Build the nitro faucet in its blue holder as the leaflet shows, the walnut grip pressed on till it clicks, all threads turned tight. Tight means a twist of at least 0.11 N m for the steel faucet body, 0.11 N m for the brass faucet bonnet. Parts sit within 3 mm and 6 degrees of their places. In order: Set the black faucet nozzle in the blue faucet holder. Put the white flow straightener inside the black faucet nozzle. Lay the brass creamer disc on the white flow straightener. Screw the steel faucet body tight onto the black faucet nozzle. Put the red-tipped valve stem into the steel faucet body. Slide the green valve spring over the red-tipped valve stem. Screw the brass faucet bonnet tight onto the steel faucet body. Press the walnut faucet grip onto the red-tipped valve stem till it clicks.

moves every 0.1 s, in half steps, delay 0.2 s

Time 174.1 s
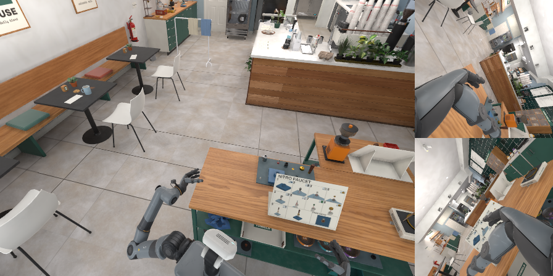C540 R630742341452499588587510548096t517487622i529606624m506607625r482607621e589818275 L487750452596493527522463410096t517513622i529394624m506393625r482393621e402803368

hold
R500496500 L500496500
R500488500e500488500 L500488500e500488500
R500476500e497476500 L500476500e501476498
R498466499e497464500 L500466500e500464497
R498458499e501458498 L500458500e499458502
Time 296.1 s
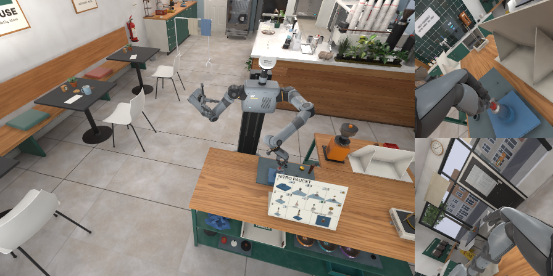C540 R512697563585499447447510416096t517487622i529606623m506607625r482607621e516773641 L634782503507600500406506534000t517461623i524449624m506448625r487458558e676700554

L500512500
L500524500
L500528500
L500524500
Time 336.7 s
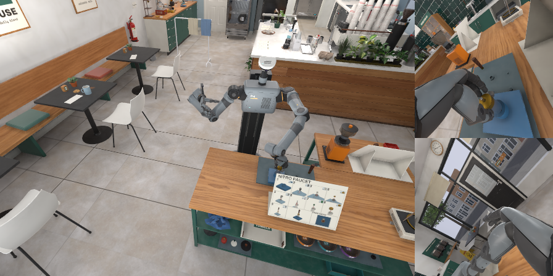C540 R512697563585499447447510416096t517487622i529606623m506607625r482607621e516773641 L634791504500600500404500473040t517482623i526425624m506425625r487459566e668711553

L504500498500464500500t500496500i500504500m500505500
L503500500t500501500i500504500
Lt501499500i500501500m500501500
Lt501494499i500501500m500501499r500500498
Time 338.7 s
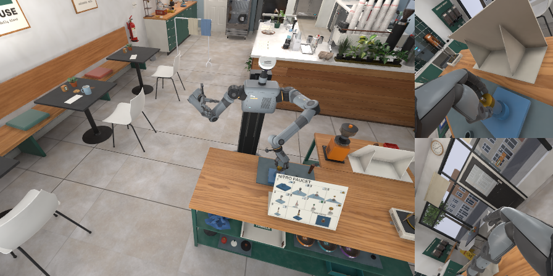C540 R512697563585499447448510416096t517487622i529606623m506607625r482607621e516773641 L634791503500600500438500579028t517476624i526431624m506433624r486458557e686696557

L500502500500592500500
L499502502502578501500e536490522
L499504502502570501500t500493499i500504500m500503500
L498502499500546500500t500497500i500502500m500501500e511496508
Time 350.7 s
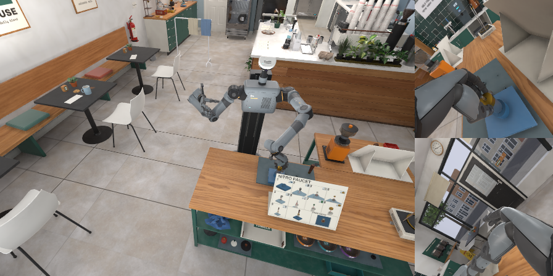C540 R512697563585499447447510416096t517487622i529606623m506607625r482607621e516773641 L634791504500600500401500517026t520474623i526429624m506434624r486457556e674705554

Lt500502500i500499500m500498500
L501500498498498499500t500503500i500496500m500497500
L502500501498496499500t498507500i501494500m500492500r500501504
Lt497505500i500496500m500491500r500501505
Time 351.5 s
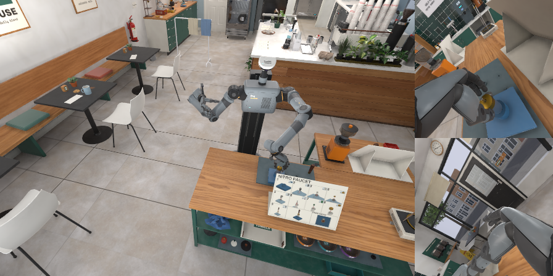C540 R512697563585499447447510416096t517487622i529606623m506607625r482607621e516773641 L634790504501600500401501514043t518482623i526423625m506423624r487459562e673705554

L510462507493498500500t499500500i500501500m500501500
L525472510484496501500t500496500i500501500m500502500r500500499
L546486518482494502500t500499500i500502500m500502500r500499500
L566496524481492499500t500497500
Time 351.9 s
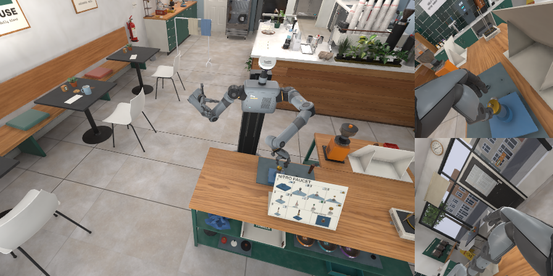C540 R512697563585499447447510416096t517487622i529606623m506607625r482607621e516773641 L636781504500600495401501512036t517479623i526427625m506426624r487460567e676700555

L580508529481494499500t500501500i500501500m500501500r500500501
L590516531480494501500
L594518534482494502500
L594518534483494500500
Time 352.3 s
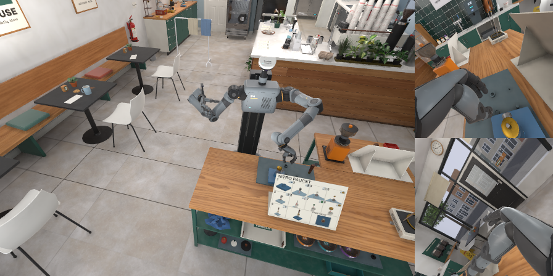C540 R512697563585499447448510416096t517487622i529606623m506607625r482607621e516773641 L651781509500598480400502508032t517477623i526429625m506429624r487459567e690694558

L595520532481492499500
L595520532481492499500
L594520534481494499500
L594520534481494499500
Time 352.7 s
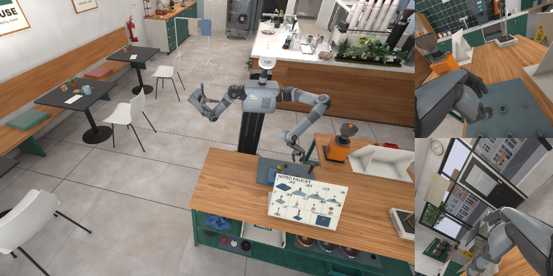C540 R512697563585499447448510416096t517487622i529606623m506607625r482607621e516773641 L672785516501594465400502502032t517478623i526429625m506429624r487460567e706692567

L590528531481494499500
L584536530481492499500
L569542524481492499500e522512520
L546546518480494501500
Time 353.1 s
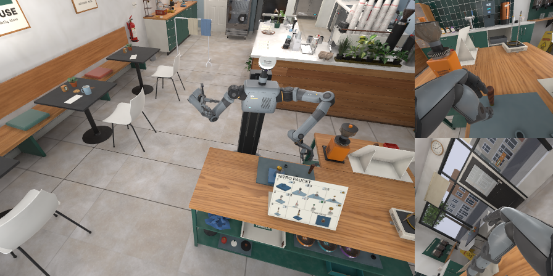C540 R512697563585499447448510416096t517487622i529606623m506607625r482607621e516773641 L692791522503588452400502497032t517478623i526429625m506429624r487460567e720693578

L526540511480494501500
L510530507481494499500
L503518502488496499500
L500506500494498501500
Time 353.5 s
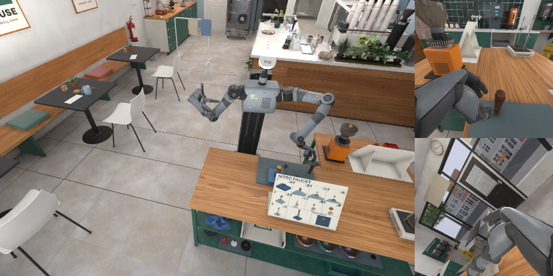C540 R512697563585499447447510416096t517487622i529606623m506607625r482607621e516773641 L701799525505579439400500492032t517478623i526429625m506429624r487460567e723697580

hold
hold
hold
L501510491
L501522484501500498500
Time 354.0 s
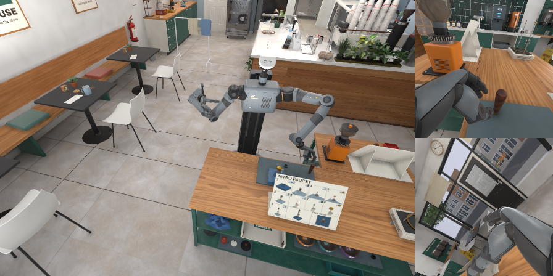C540 R512697563585499447447510416096t517487622i529606623m506607625r482607621e516773641 L701801525506577436400500491032t517478623i526429625m506429624r487460567e722699579

L502528480
L502528477
L503526478
L502524480
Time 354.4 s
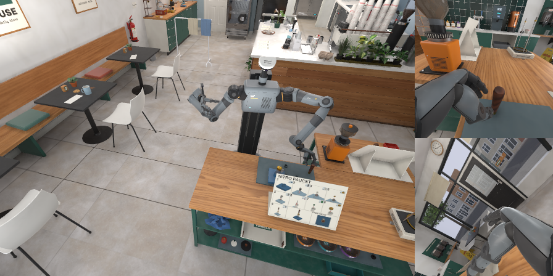C540 R512697563585499447447510416096t517487622i529606623m506607625r482607621e516773641 L702805522506577436400500491032t517478623i526429625m506429624r487460567e720702576

L503522482
L501520481
L501520484
L502516487
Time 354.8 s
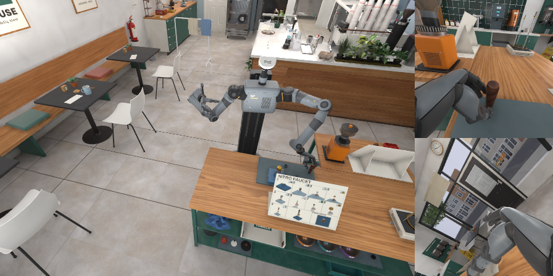C540 R512697563585499447447510416096t517487622i529606623m506607625r482607621e516773641 L702810517506577436400500491032t517478623i526429625m506429624r487460567e717706573

L502508494
hold
L500500500
Lt500498500i500503500m500502500
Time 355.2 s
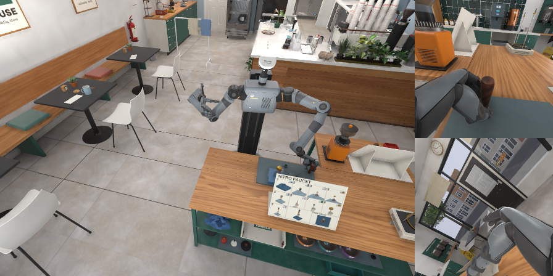C540 R512697563585499447447510416096t517487622i529606623m506607625r482607621e516773641 L703814514506577436400500490032t517478623i526429625m506429624r487460567e715708571

Lt500496500i500505500m500505500
hold
Lt500496500i500505500m500505500
Lt500497500i500505500m500505500
Lt500497500i500505500m500505500
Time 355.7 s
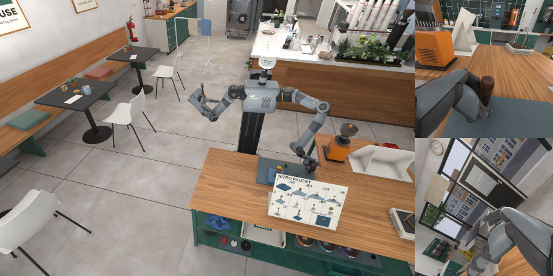C540 R512697563585499447447510416096t517487622i529606623m506607625r482607621e516773641 L703814514506577436400500491025t517475623i525433625m506433624r487460567e715708571

Lt500497500i500505500m500505500
Lt500499500i499505500m500505500
Lt500497499i500502499m500502499
Lt501486496i500506497m500505497r500500497
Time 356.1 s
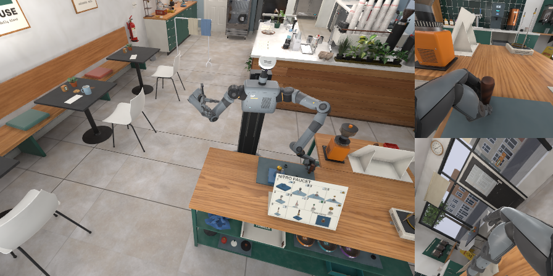C540 R512697563585499447447510416096t517487622i529606623m506607625r482607621e516773641 L703814514506577436400500491017t517472624i525438625m506438625r487460567e715708571

Lt502477492i499510496m500509495
Lt503475491i499512496m500511495r500500497
Lr500500497
Li499513496r500500497
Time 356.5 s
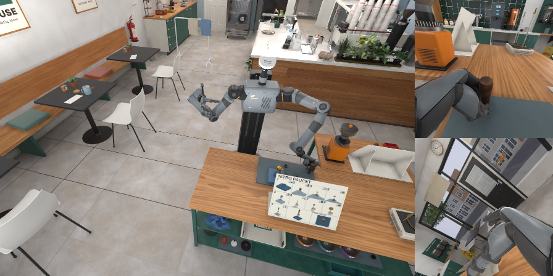C540 R512697563585499447447510416096t517487622i529606623m506607625r482607621e516773641 L703814514506577436400500491014t517470623i525440624m506440624r487460565e715708571

Lr500500497
Lr500500497
hold
L500498500r500499497
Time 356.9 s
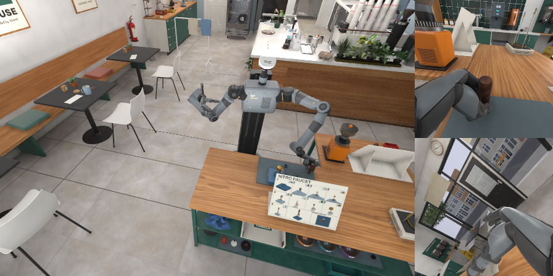C540 R512697563585499447447510416096t517487622i529606623m506607625r482607621e516773641 L703814514506577436400500491013t517469623i525440625m506439624r487460561e715708571

L500488500
L497474500
L490462500500508500500t503477492i499513495r500499499
L477454498500518500500
L455452498500522500500e505466511
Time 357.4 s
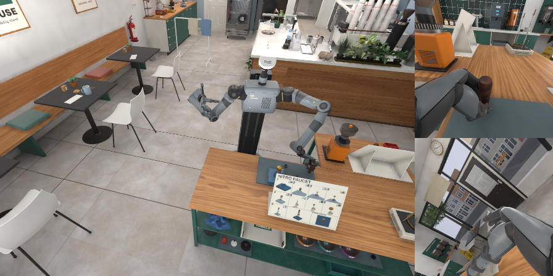C540 R512697563585499447447510416096t517487622i529606623m506607625r482607621e516773641 L702810514506577436400500491013t517469623i525440625m506439624r487459557e717705573

L432452496500524500500e491470499
L414454494500524500500e485476490
L407456494500522500500e480480483
L405458492500522500500e472482481
